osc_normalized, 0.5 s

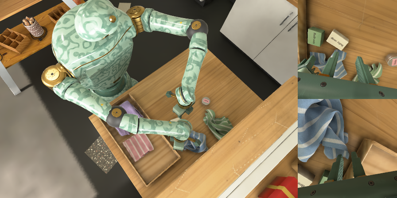R 694 -24 42, 18 -12 -98, 54 -82 20, 20. L 602 104 110, 18 -1 -98, 4 100 -1, 41. Base. Camera 657 -196 1011, -25 24 -94, 70 71 -1

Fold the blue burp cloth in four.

[0.006, -0.009, -0.079, 0.002, 0.004, -0.003, 0.69, 0.000, 0.000, 0.000, 0.000, 0.000, 0.000, 0.26, 0.000, 0.000, 0.000]
